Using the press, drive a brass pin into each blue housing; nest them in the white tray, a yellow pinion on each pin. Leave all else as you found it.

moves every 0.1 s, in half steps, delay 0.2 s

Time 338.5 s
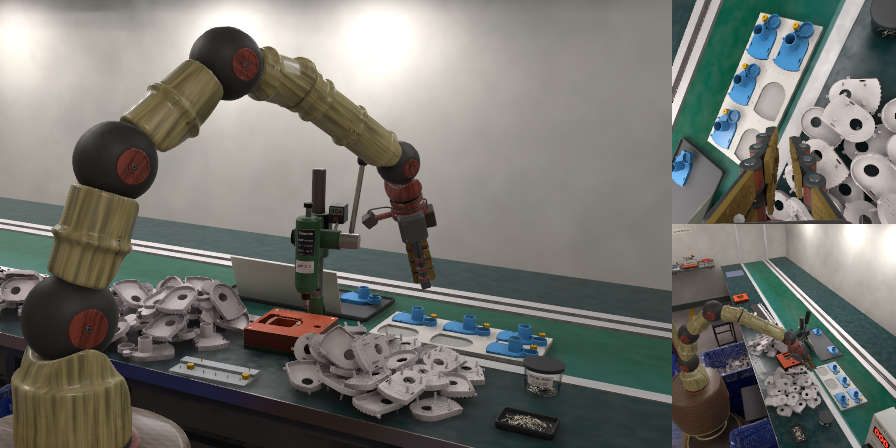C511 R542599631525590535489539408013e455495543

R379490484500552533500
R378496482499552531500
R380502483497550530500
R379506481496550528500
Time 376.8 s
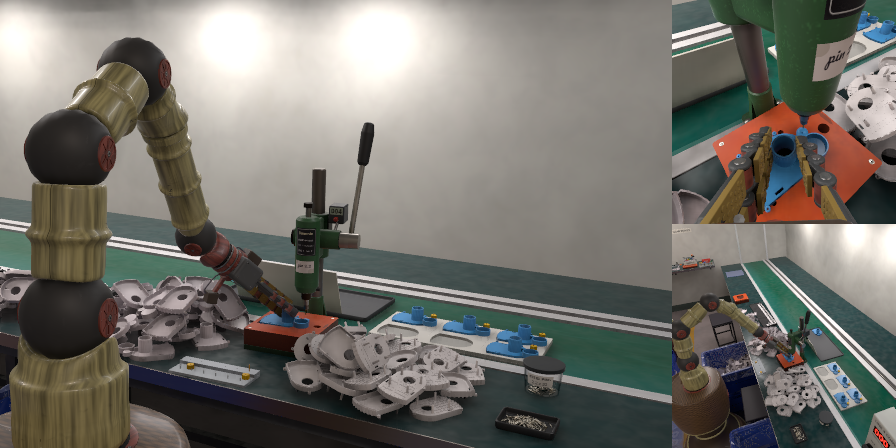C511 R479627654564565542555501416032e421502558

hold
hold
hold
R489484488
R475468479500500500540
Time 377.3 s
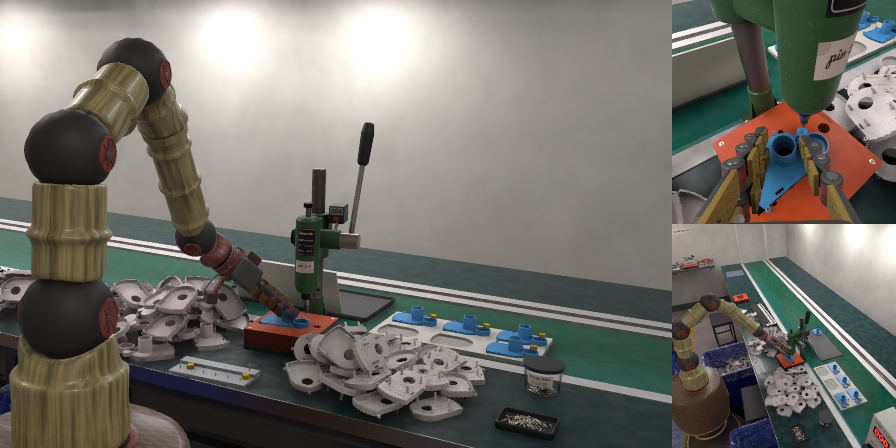C511 R479627654564565542555501416037e421502558

R467444473506498503540
R468428475513494505540
R478406482522488507540
R488392490531484510540
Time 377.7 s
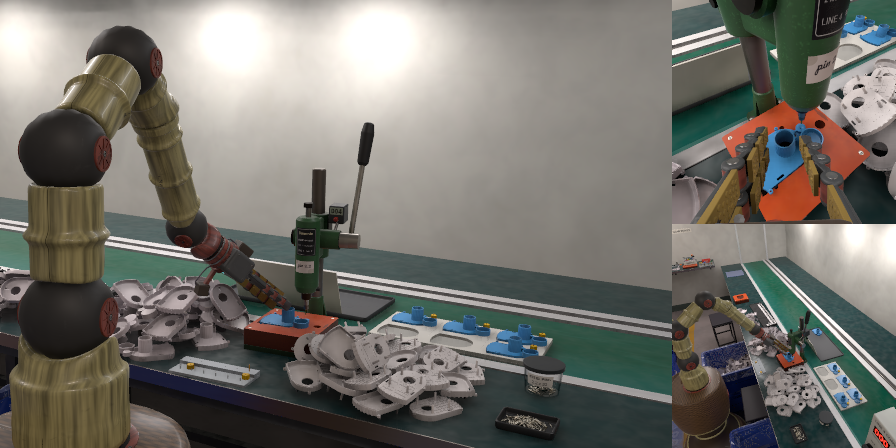C511 R472616649561563548557506418037e418496549

R494382497535480511540
R496384496533480513540
R497392494528480512540e488496399
R499402490524482514532
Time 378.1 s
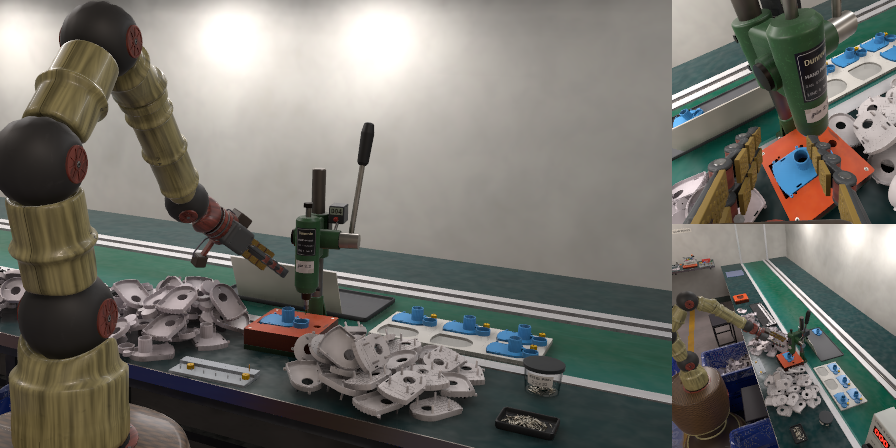C511 R471596649551555566565526429062e416491525

R502404485519486515500
R505392479516486518500
R510388472509488522500
R515388467505490526500e474500448
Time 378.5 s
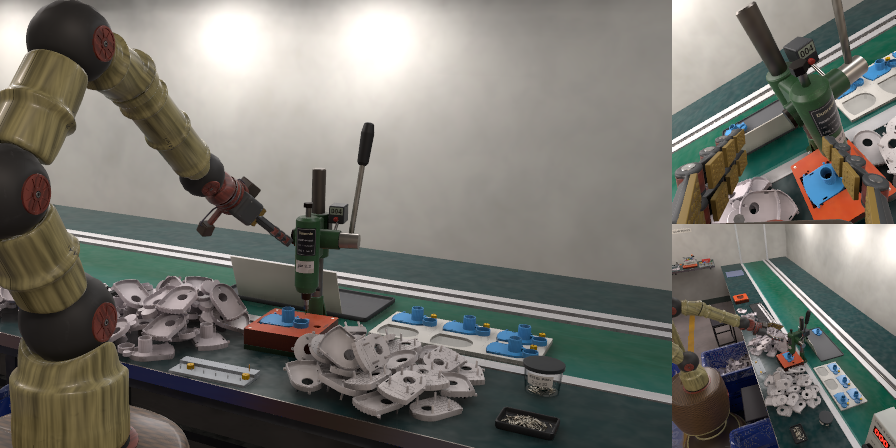C511 R470576646537549579569543442094e411495505

R518390467499494531500
R521394461492496535500
R526398457486500538500
R530398456484502539500
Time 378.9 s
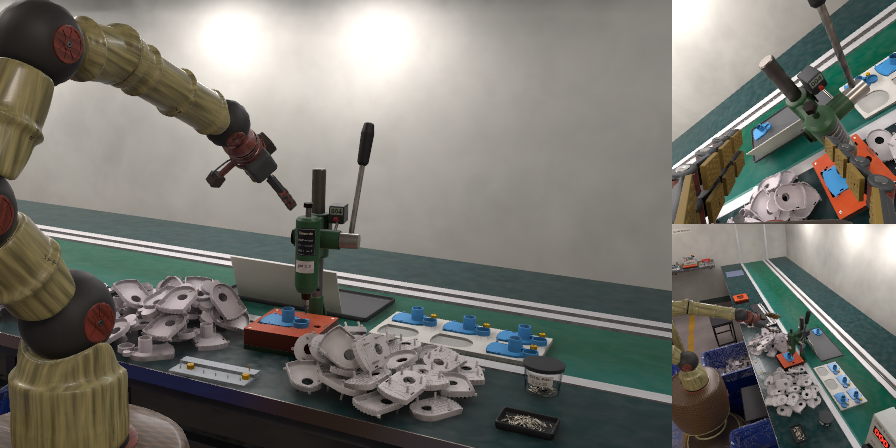C511 R474551638520556580560557444094e406491497

R541398462484506545500
R553402472484510547500
R570414490483514549500
R585430506483518549500
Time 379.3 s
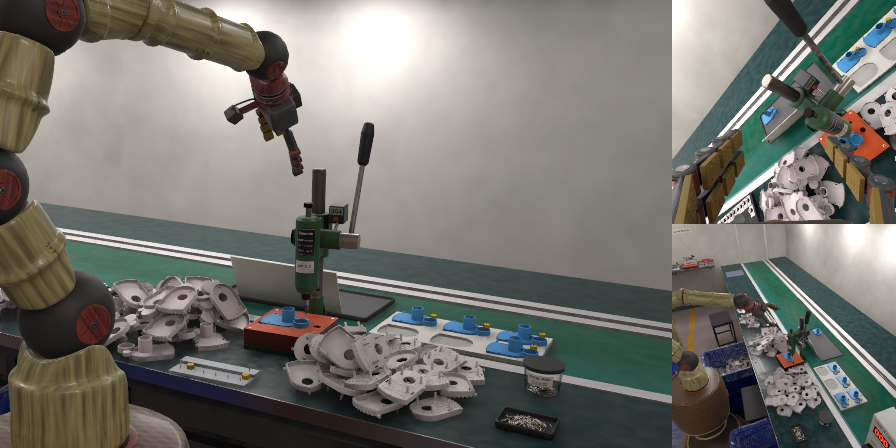C511 R482532631504568573538566435094e409483502

R595450524484518547500
R600468538486520543500
R601484551489518538500
R601496556490518534500
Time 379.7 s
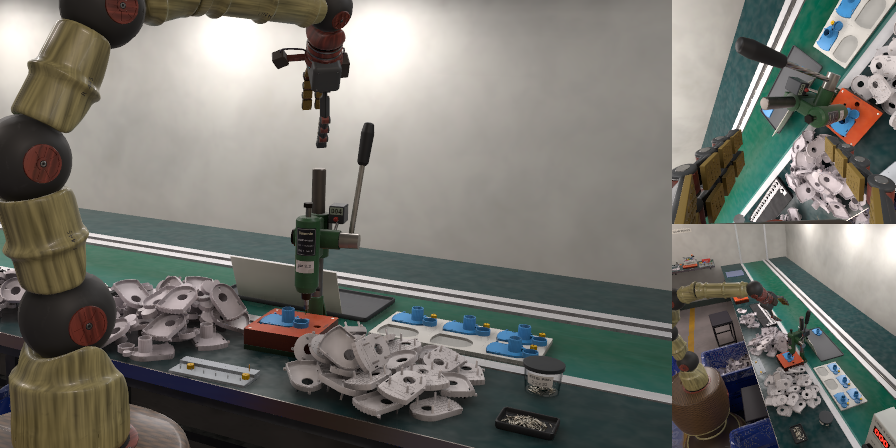C511 R498523635491575565511566426094e428481520

R594502557492516529500
R586504554493516525500
R568504547495512521500
R547504533498510515500
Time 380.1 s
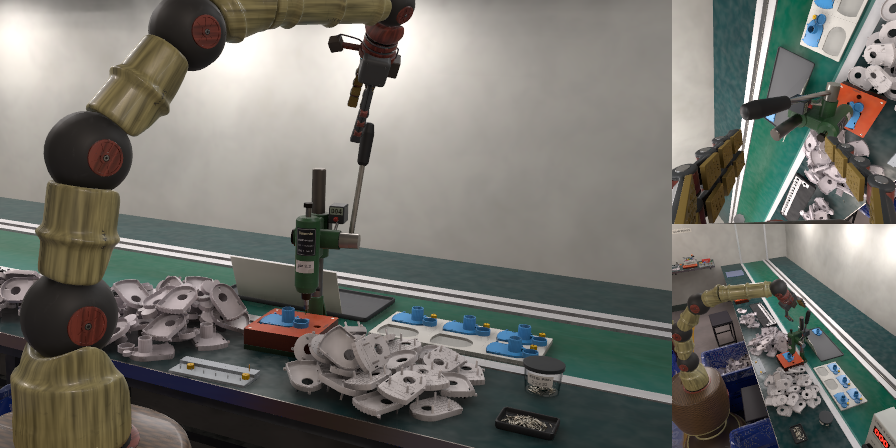C511 R518522645482577561488560421094e451490538

R525500521500506508500
R507498510
hold
hold
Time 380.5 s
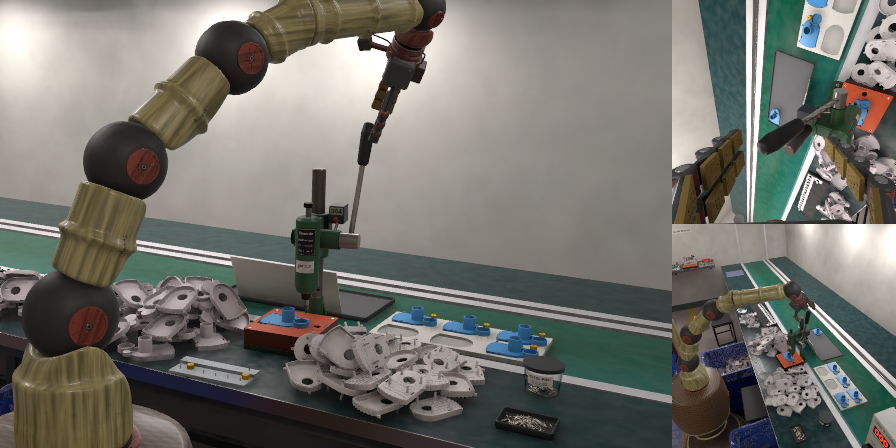C511 R525523649479577560480557420094e460496544

hold
hold
hold
hold
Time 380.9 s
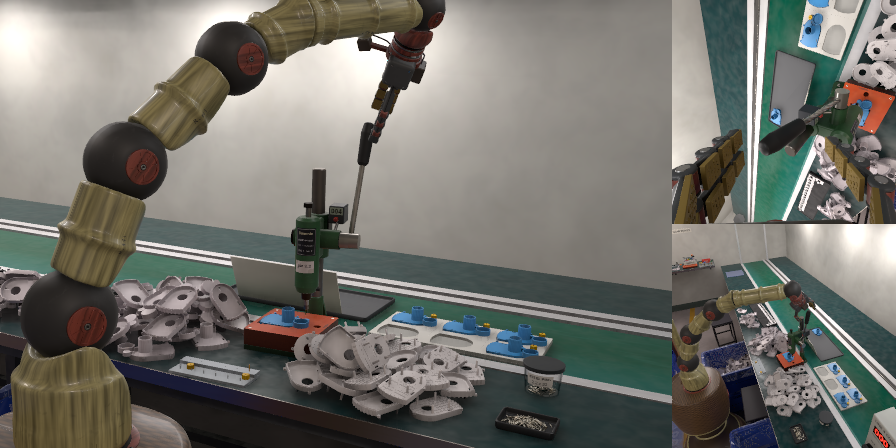C511 R525523650479577560480557420094e460496544

R494496500
hold
hold
hold
R491512511
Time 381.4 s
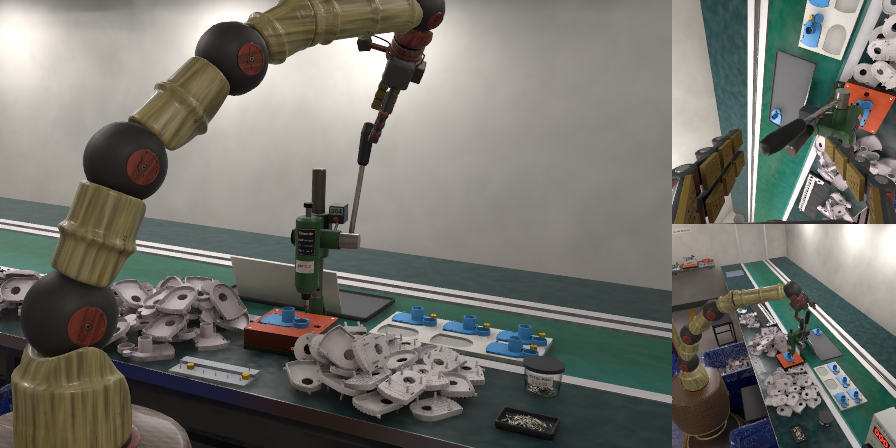C511 R525523650479577560480557420094e460496544

R485532525
R479554542
R476560547500500500461
R472550523
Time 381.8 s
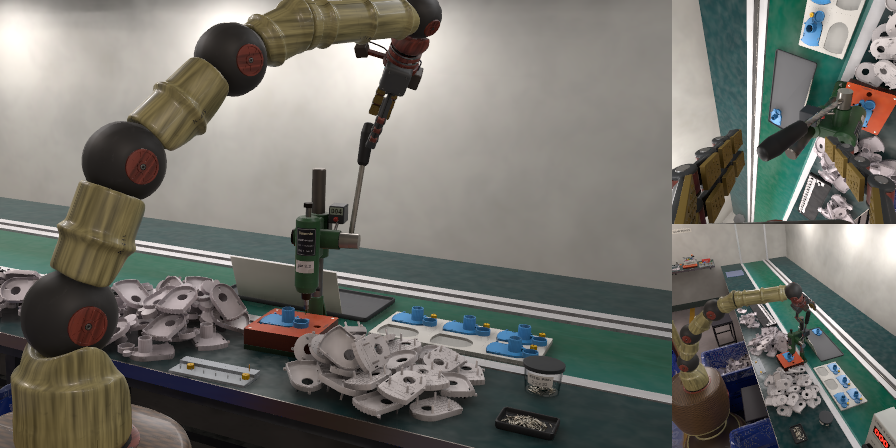C511 R522531656479577560480557420094e459497546

R469530487501500499460e476494486
R468506439
R471494407
R472502393499500501460
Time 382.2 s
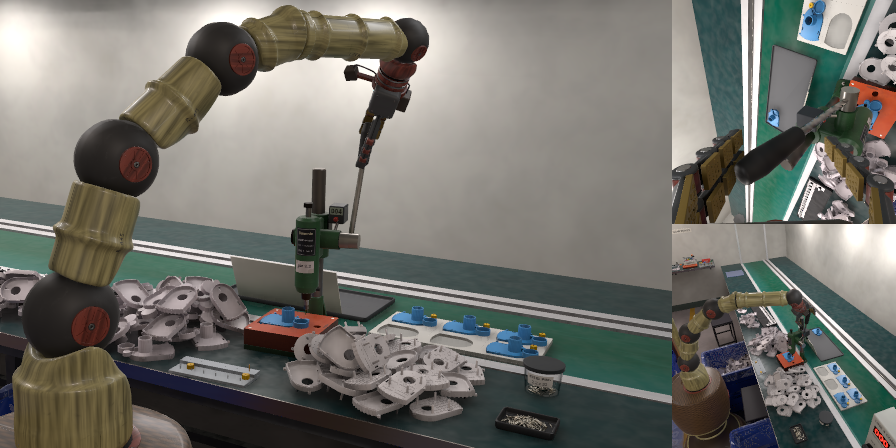C511 R518537654480576561480558421091e454494542

R473518394499498501460
R476534400500498500460
R475544406504498499463
R479546419511500498500
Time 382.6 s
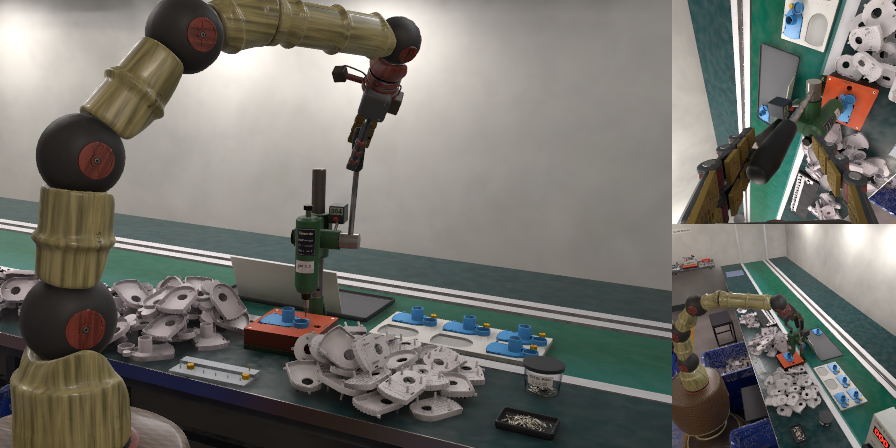C511 R512539633480575562481559422057e443487528

R481544433516500496500
R487538447517500495500
R489534459517500495500
R491530467517500495500
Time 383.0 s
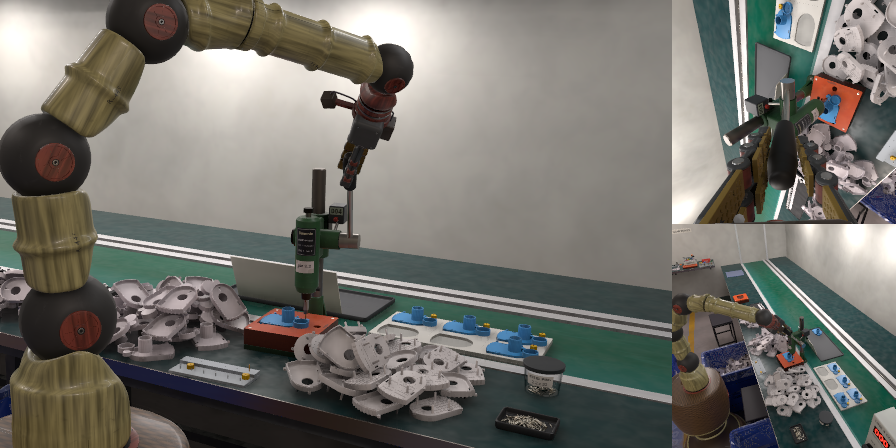C511 R509549619482569570482568429030e433485518

R491530470517498495500
R493530471517498495500
R493532471519500496500
R493534471519500496500
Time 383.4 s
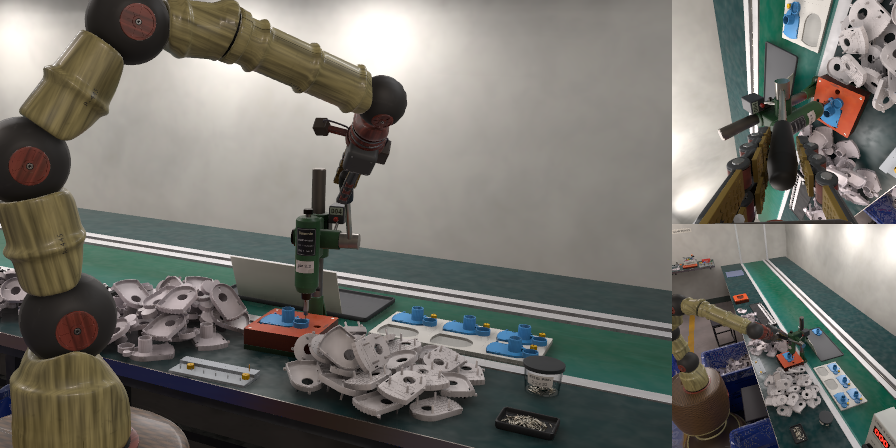C511 R507556613484559579486578439030e429486513

R493536474517500495500
R494538476517500495500
R492540477516500496500
R492544477517498498500
